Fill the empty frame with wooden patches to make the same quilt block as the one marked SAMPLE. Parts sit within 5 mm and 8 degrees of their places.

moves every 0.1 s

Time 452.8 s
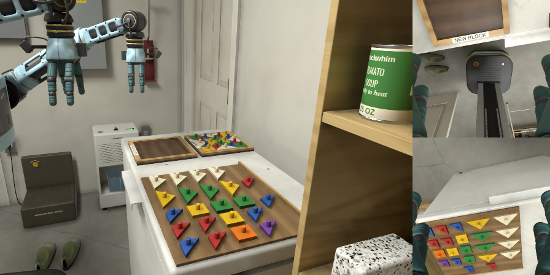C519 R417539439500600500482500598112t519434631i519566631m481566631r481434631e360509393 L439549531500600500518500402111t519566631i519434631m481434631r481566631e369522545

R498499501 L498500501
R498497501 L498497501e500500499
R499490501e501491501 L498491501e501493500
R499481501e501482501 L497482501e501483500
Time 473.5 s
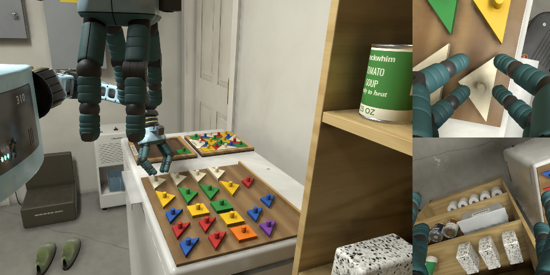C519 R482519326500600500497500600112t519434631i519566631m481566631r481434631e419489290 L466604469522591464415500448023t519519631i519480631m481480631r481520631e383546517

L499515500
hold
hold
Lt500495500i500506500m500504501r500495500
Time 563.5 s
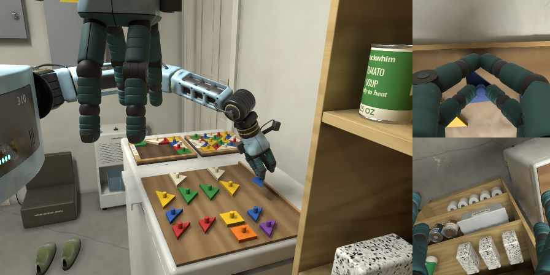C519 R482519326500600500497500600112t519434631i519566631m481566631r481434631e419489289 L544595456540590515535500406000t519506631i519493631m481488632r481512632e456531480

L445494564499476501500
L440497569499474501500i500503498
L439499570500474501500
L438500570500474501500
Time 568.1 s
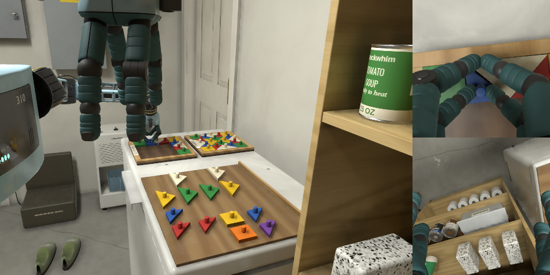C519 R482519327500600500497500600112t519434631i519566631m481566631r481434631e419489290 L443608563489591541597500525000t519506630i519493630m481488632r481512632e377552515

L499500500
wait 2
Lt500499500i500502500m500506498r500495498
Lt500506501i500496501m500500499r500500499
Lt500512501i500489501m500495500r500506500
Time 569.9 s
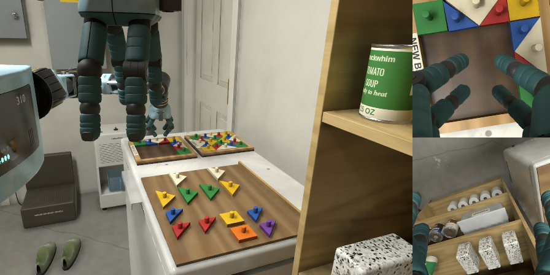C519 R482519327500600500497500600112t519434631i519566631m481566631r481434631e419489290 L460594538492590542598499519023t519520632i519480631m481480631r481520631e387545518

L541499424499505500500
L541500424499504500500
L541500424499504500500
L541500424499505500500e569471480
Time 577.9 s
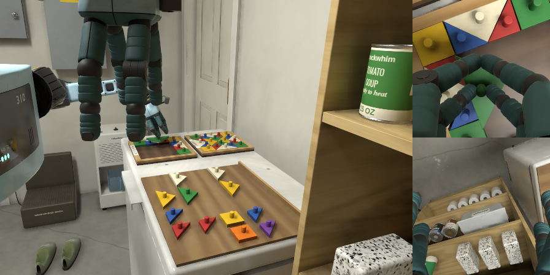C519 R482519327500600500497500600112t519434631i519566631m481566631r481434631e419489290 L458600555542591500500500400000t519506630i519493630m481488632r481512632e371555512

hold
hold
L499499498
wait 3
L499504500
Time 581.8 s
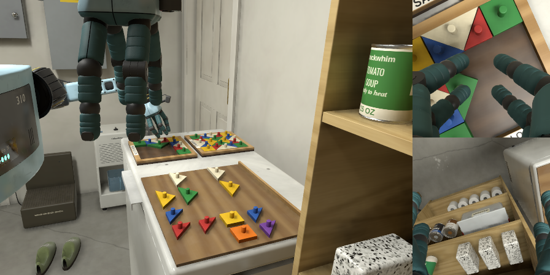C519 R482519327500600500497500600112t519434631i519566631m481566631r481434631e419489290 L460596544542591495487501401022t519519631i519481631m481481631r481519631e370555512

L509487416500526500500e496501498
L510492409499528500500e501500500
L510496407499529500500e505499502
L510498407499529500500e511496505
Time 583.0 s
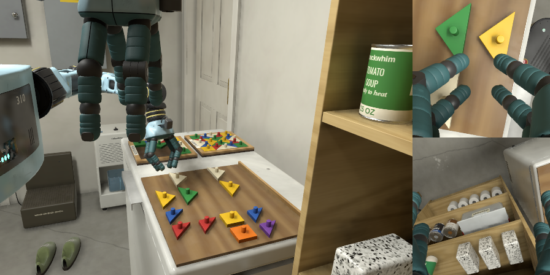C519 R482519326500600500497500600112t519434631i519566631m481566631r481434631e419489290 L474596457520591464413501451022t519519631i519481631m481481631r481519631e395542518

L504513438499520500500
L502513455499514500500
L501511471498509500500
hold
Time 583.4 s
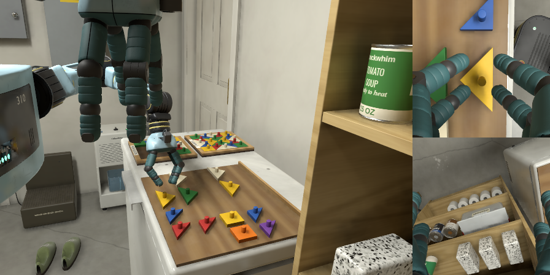C519 R482519326500600500497500600112t519434631i519566631m481566631r481434631e419489290 L475600443514591461406500466022t519519631i519481631m481481631r481519631e412534516

hold
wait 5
L499500500
hold
hold
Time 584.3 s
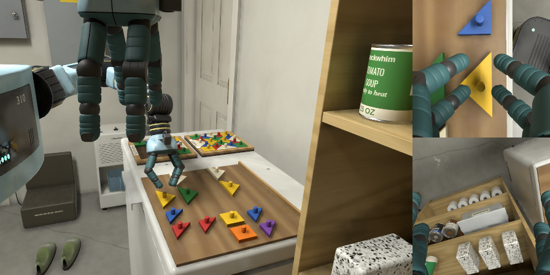C519 R482519326500600500497500600112t519434631i519566631m481566631r481434631e419489290 L475600442514591460406500467022t519519631i519481631m481481631r481519631e413534516

L499508501
L499516502
L499521502
L499521501e505509499
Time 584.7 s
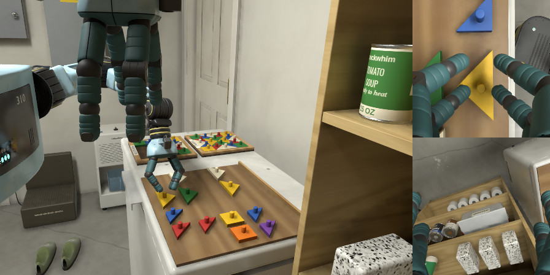C519 R482519326500600500497500600112t519434631i519566631m481566631r481434631e419489290 L475603443514591460406499467022t519519631i519481631m481481631r481519631e414535516

L499515500501500499500
hold
hold
Lt500495500i500506500m500505500r500495500
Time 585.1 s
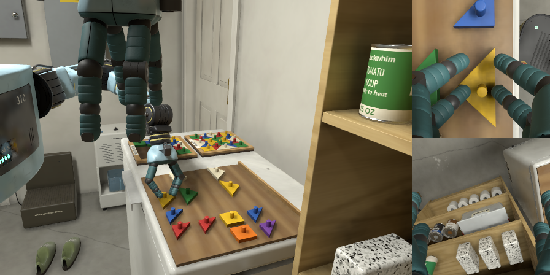C519 R482519326500600500497500600112t519434631i519566631m481566631r481434631e419489290 L475608443514591460406500467022t519519631i519481631m481481631r481519631e414537516

hold
Lt500495500i500506500m500505500r500494500
Lt500495500i500506500m500505500r500494500
Lt500495500i500506500m500505500r500494500
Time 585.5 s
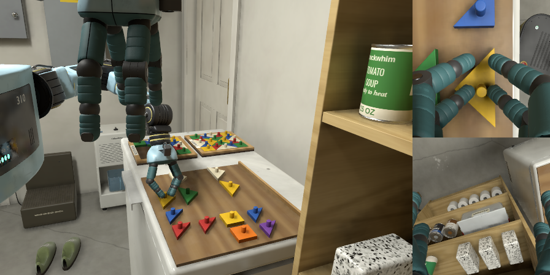C519 R482519326500600500497500600112t519434631i519566631m481566631r481434631e419489290 L475608443514591461406500467010t519513631i519487631m481486631r481513631e414537516

Lt500495500i500506500m500505500r500494500
Lt500495500i500506500m500500499r500500499
Lt500495500i500505500m500500499r500500499
L499499500t500499499i500503499m500505498r500494498
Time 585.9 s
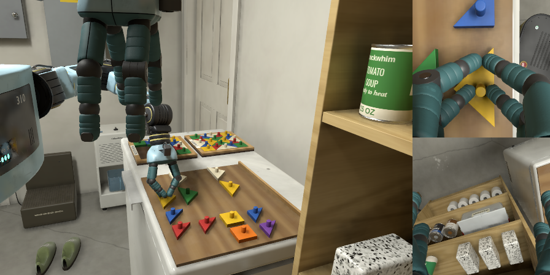C519 R482519326500600500497500600112t519434631i519566631m481566631r481434631e419489290 L475608443514591461406500467000t519508631i519493632m481486631r481513632e414537516

L499493500t500497498i500506497m500510497r500489497
L499486500t500498498i500504497m500508498r500491497
L499479500
L499477499r500493497
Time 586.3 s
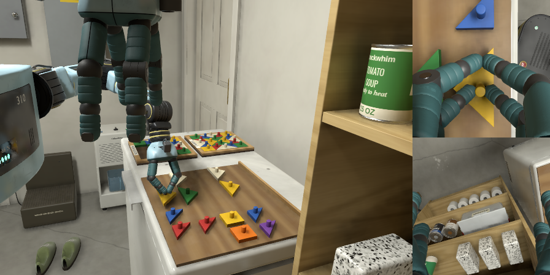C519 R482519326500600500497500600112t519434631i519566631m481566631r481434631e419489290 L475605443515591461406501467000t519507630i519494631m481487632r481511632e413536516

L499483500
L499490500
hold
hold
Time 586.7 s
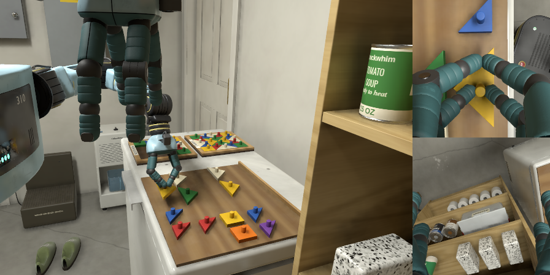C519 R482519326500600500497500600112t519434631i519566631m481566631r481434631e419489290 L475600443514591461406500467000t519507630i519494630m481487632r481511632e412536516

hold
L499492503500497500500
L500485508499493500500
L500482519499483500500
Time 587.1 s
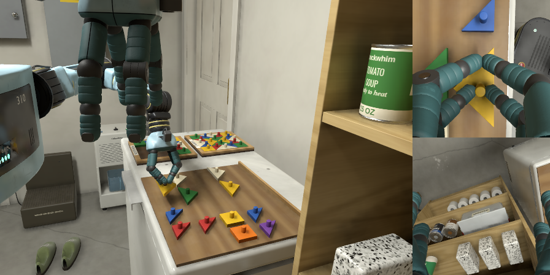C519 R482519326500600500497500600112t519434631i519566631m481566631r481434631e419489290 L475598444515591461407500464000t519507630i519494630m481487632r481511632e411536516

L500485532500473500500
L500489547500461500500
L500492558500451500500
L499495565500445500500
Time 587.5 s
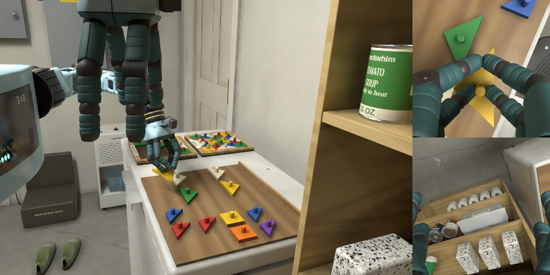C519 R482519326500600500497500600112t519434631i519566631m481566631r481434631e419489290 L476594460531590471432500427000t519507630i519494630m481487632r481511632e397540518

L499498568500442500500e453520498
L498499570501442501500e460518497
L498500571501441501500
L497500571501441500500
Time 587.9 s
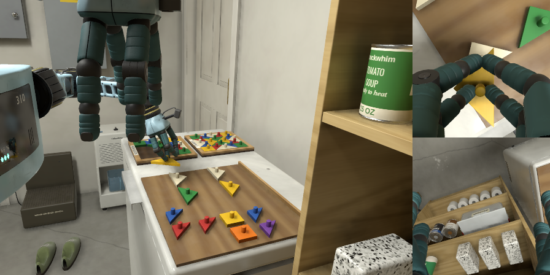C519 R482519326500600500497500600112t519434631i519566631m481566631r481434631e419489290 L475594483542591495489499401000t519507630i519494630m481487632r481511632e383546517

L496500571501441500500
L495499571501441500500e492503499
L493499571501441500500e499501500
L493499571501441500500e507499501
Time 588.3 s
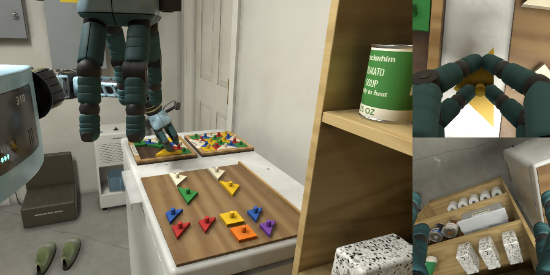C519 R482519326500600500497500600112t519434631i519566631m481566631r481434631e419489290 L472594506536591521552499414000t519507630i519494630m481487632r481511632e379547516

L493499570501441500500e514496502
L492499569502441501500e518493504
L492500569502441501500e524491504
L491503568502441501500e527490504
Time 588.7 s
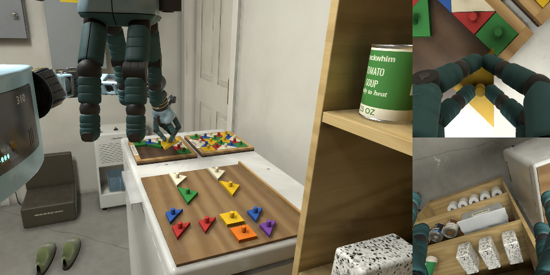C519 R482519327500600500497500600112t519434631i519566631m481566631r481434631e419489290 L469594526519591537590499456000t519507630i519494630m481487632r481511632e383546517

L491506566502442500500
L492509559502447500500
L493511549502454500500
L494512536501466500500
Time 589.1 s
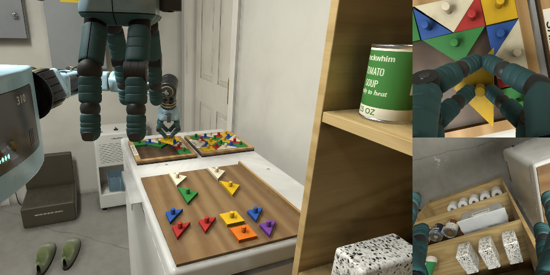C519 R482519327500600500497500600112t519434631i519566631m481566631r481434631e419489290 L465598547492591541598500519000t519507630i519494630m481487632r481511632e392542518

L496510524501477500500
L497507514501487500500
hold
hold
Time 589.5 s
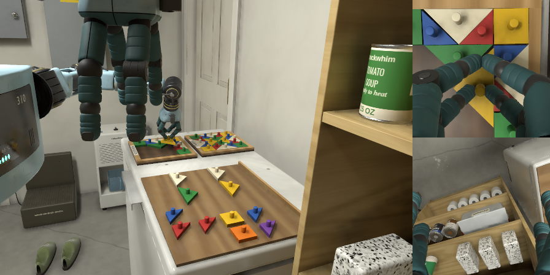C519 R482519327500600500497500600112t519434631i519566631m481566631r481434631e419489290 L464600552486591539594500534000t519507630i519494630m481487632r481511632e397541518

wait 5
L499499498
hold
hold
hold
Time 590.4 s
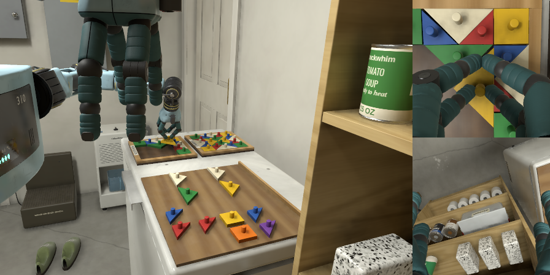C519 R482519327500600500497500600112t519434631i519566631m481566631r481434631e419489290 L464600552486591540594500534000t519507630i519494630m481487632r481511632e397541518

L499504499
L499508500500499500500
L499512500
L499513500
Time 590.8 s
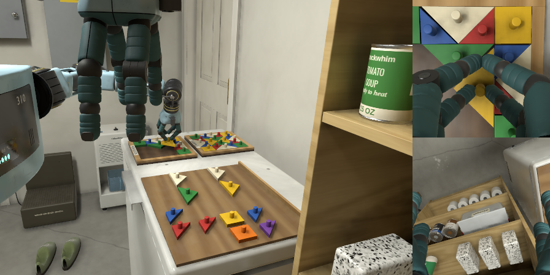C519 R482519327500600500497500600112t519434631i519566631m481566631r481434631e419489290 L464602552485591539594500535000t519507630i519494630m481487632r481511632e397541518

L499512500
L499510500
L499508500
L499505501
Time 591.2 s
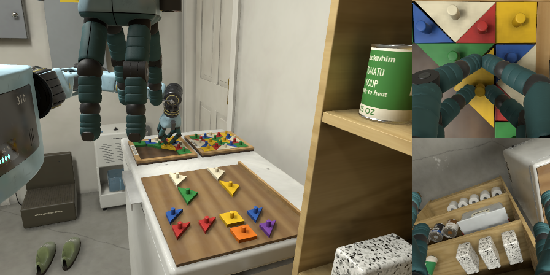C519 R482519327500600500497500600112t519434631i519566631m481566631r481434631e419489290 L464606553485591539594500535000t519507630i519494630m481487632r481511632e398541518

L499503503
L499501503
L499501503
L499501502
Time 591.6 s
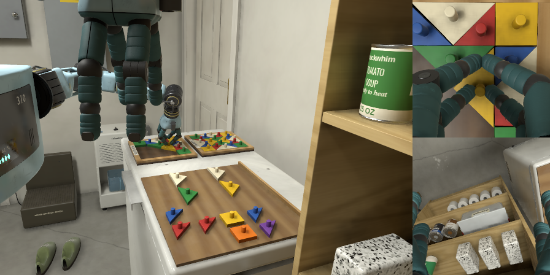C519 R482519327500600500497500600112t519434631i519566631m481566631r481434631e419489290 L464607554485591539594500535000t519507630i519494630m481487632r481511632e399541518

hold
hold
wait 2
Lt500502500i500499499m500504498r500497498
Lt500508500i500492500m500498499r500503499
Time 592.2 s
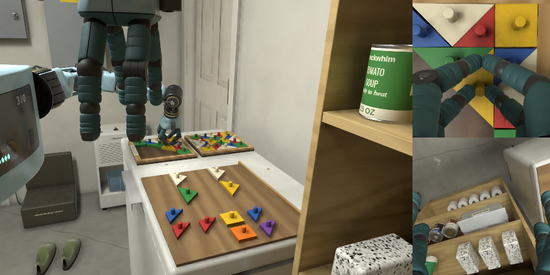C519 R482519327500600500497500600112t519434631i519566631m481566631r481434631e419489290 L464608554485591539594500535000t519508630i519494630m481487632r481511632e399541518

Lt500511501i500487501m500494500r500508500
Lt500510501m500493500r500508500
hold
Lr500503500
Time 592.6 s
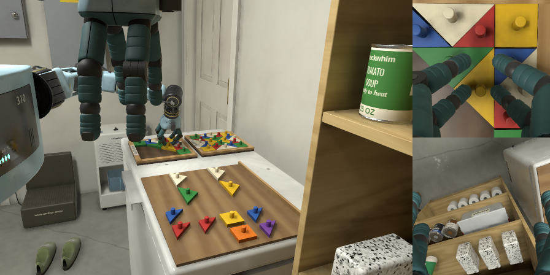C519 R482519327500600500497500600112t519434631i519566631m481566631r481434631e419489290 L464608554485591539594500535020t519519631i519482631m481481631r481519631e399541518

Lm500499500
hold
L499498499
L499497499
L499492499
L499486499
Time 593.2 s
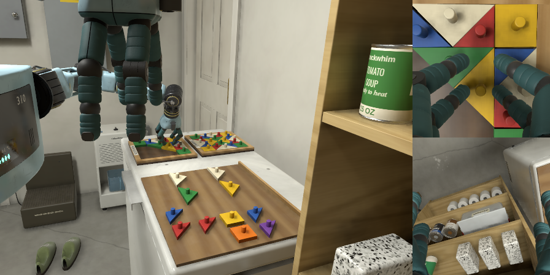C519 R482519327500600500497500600112t519434631i519566631m481566631r481434631e419489290 L464607554485591539594500535022t519520631i519481631m481480631r481520631e399541518

L499479495
L500473488500498500500
L501471473500496500500
L503473456501493500500
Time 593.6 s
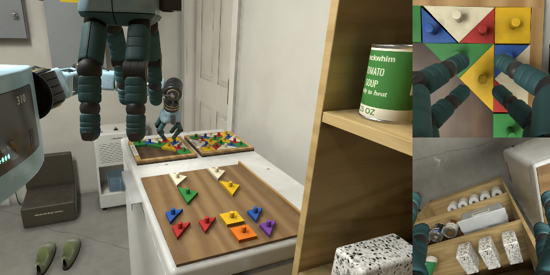C519 R482519327500600500497500600112t519434631i519566631m481566631r481434631e419489290 L465600551485591539593500537022t519520631i519481631m481480631r481520631e397541518

L504478437501490500500
L506484423500487500500
L506490414500486501500
Re501500500 L506495409499485501500e537485493
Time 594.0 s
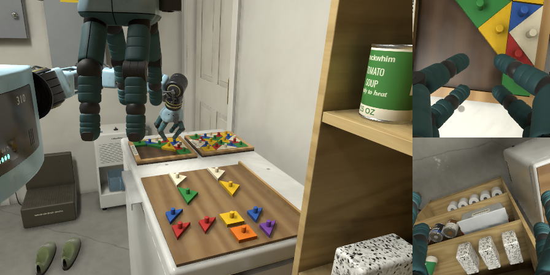C519 R482519327500600500497500600112t519434631i519566631m481566631r481434631e419489290 L467594529481591538588499548022t519520631i519481631m481480631r481520631e402539518

L505498408499485501500e543482489
L505499408499485501500
L504499408499485501500
L504499407499485501500
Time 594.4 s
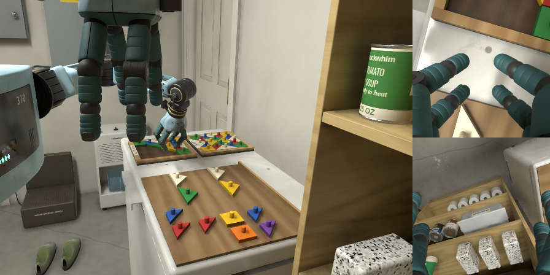C519 R482519327500600500497500600112t519434631i519566631m481566631r481434631e419489290 L471594500475590534579499561022t519520631i519481631m481480631r481520631e417533515

L505500407499485500500
L505500406499484500500e557487462
L505501406499484500500
L505501406499484500500
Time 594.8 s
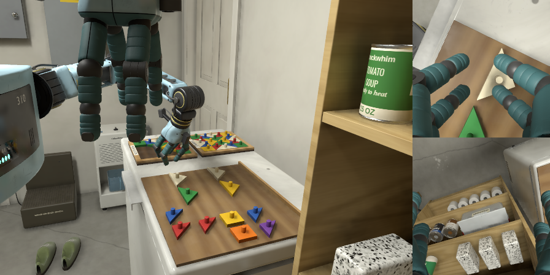C519 R482519326500600500497500600112t519434631i519566631m481566631r481434631e419489290 L474593470469590530568499573022t519520631i519481631m481480631r481520631e435529504

L505504407499485500500
L505508408498485500500
L504511416498486500500
L504514428498488500500
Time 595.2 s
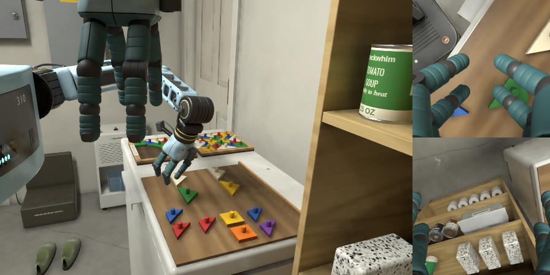C519 R482519326500600500497500600112t519434631i519566631m481566631r481434631e419489290 L477595442465590525555499583022t519520631i519481631m481480631r481520631e451529488

L502514446499491500500
L501513463499494500500
L500509479
hold
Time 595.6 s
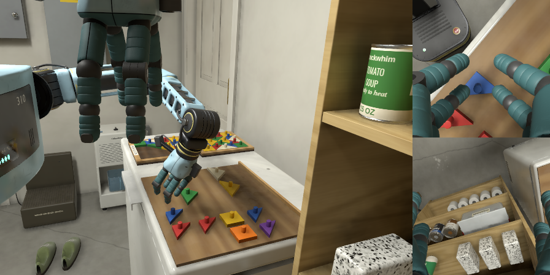C519 R482519326500600500497500600112t519434631i519566631m481566631r481434631e419489289 L479599427463590522549499587022t519520631i519481631m481480631r481520631e457532477

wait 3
L499500500
hold
L499500501
hold
hold
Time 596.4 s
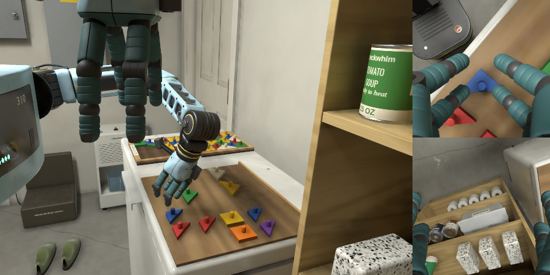C519 R482519326500600500497500600112t519434631i519566631m481566631r481434631e419489289 L479600426463590521548500588022t519520631i519481631m481480631r481520631e457532477

L499509501
L499517501499499500500
L499522501
L499521501e502506496
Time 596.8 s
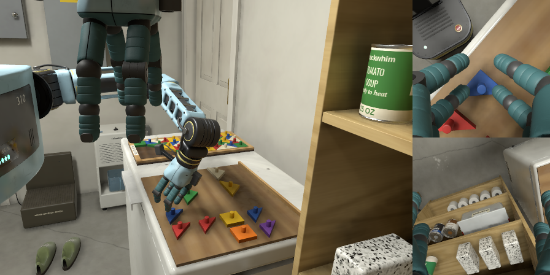C519 R482519326500600500497500600112t519434631i519566631m481566631r481434631e419489289 L479605426463591520548500588022t519520631i519481631m481480631r481520631e458534477

L499515501e502504496
hold
L499503501
Lt500495500i500506500m500506500r500494500
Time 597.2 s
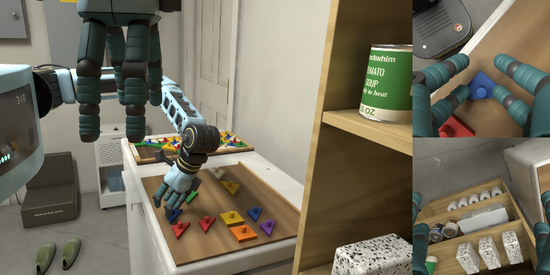C519 R482519326500600500497500600112t519434631i519566631m481566631r481434631e419489289 L479608426463591520547500588022t519519631i519481631m481480631r481520631e458535476

hold
Lt500495500i500506500m500506500r500494500
Lt500494500i500506500m500506500r500494500
Lt500495500i500506500m500506500r500494500
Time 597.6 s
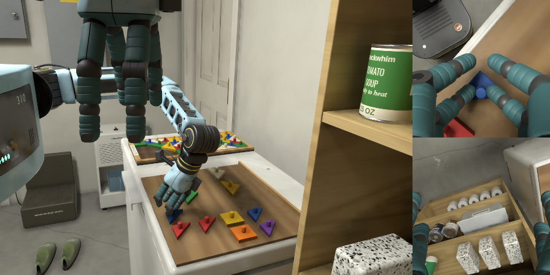C519 R482519326500600500497500600112t519434631i519566631m481566631r481434631e419489289 L479608426463591520547500588008t519512631i519488631m481487632r481513632e458535476

Lt500494500i500506500m500506500r500494500
Lt500494500i500506500m500500499r500499499
Lt500494500i500505500m500500499
L499499500t500498499i500504498m500507497r500492497
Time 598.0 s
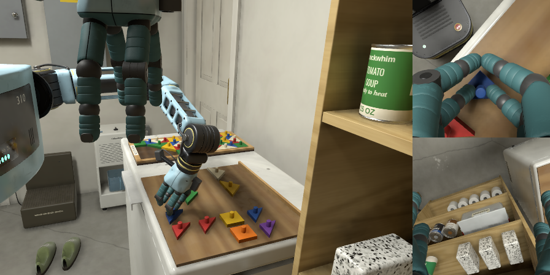C519 R482519326500600500497500600112t519434631i519566631m481566631r481434631e419489289 L479608426463591520547500588000t519507632i519493632m481487632r481513632e458535476

L499493500t500498498i500506497m500511497r500489497
L499486500t500499498i500504497m500509497r500491497
L499480501
L499477501r500492497
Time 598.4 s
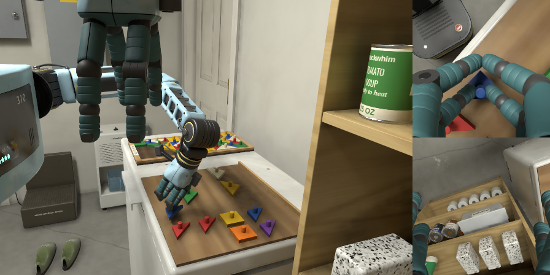C519 R482519326500600500497500600112t519434631i519566631m481566631r481434631e419489289 L479604426463591520547500588000t519507631i519494630m481488632r481511632e458534476

L499482501
hold
hold
hold
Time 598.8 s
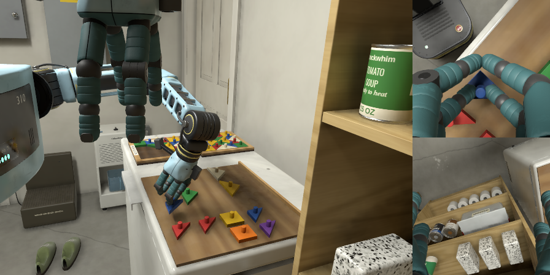C519 R482519326500600500497500600112t519434631i519566631m481566631r481434631e419489289 L479600426463591520547500588000t519507630i519494630m481488632r481511632e457532477

hold
L499492505500502500500
L498485512500505500500
L498482527500511500500
L497484544500517500500
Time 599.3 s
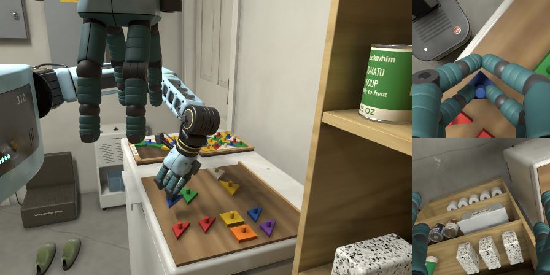C519 R482519326500600500497500600112t519434631i519566631m481566631r481434631e419489289 L479597430464591522552500586000t519507630i519494630m481488632r481511632e456530480

L497489563500524500500
L496492578501530500500
L496495587501534500500
L495497590501536500500
